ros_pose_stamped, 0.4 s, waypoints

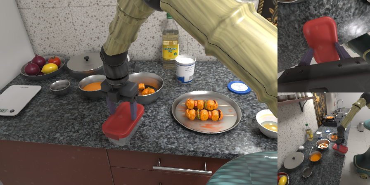R 444 433 84, 1 0 -100, -27 -96 0, 72. Camera -146 234 583, 81 19 -56, 18 -98 -8
pose: {position: {x: 0.4441, y: 0.4327, z: 0.0842}, orientation: {x: 0.991, y: -0.136, z: 0.003, w: 0.000}}
gripper: {position: 0.0720}

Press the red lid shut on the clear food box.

pose: {position: {x: 0.4427, y: 0.4323, z: 0.0664}, orientation: {x: 0.991, y: -0.135, z: 0.000, w: 0.000}}
